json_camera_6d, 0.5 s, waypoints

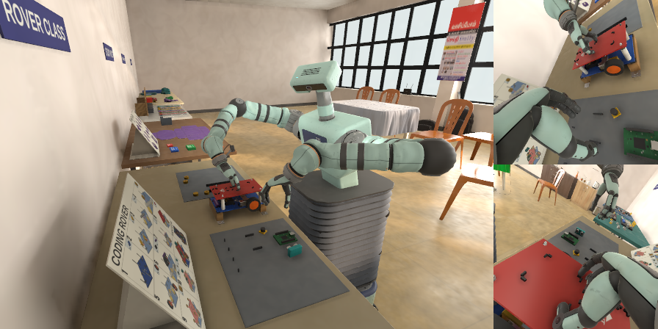R -44 94 1070, 31 84 44, 36 32 -87, 33, tips 16 10 93, 14 73 93, 6 38 53. L 95 123 827, 1 94 35, 91 14 -40, 50, tips 12 -8 105, 20 -70 105, 5 -71 106. Base. Camera 560, -1 -94 -35
{"right": {"position": [-0.044, 0.094, 1.070], "rotation": [0.880, -0.429, 0.206, 0.362, 0.322, -0.875], "gripper": 0.033, "thumb": [0.016, 0.010, 0.093], "index": [0.014, 0.073, 0.093], "middle": [0.006, 0.038, 0.053]}, "left": {"position": [0.095, 0.123, 0.827], "rotation": [0.421, -0.322, 0.848, 0.907, 0.135, -0.398], "gripper": 0.050, "thumb": [0.012, -0.008, 0.105], "index": [0.020, -0.070, 0.105], "middle": [0.005, -0.071, 0.106]}, "base": [0.000, 0.000, 0.000]}

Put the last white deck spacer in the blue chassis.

{"right": {"position": [-0.044, 0.101, 1.072], "rotation": [0.880, -0.428, 0.206, 0.362, 0.323, -0.875], "gripper": 0.019, "thumb": [0.015, 0.028, 0.087], "index": [0.015, 0.051, 0.085], "middle": [0.006, 0.038, 0.053]}, "left": {"position": [0.095, 0.122, 0.826], "rotation": [0.421, -0.322, 0.848, 0.907, 0.136, -0.398], "gripper": 0.050, "thumb": [0.012, -0.009, 0.105], "index": [0.020, -0.070, 0.105], "middle": [0.005, -0.071, 0.106]}, "base": [0.000, -0.001, 0.000]}
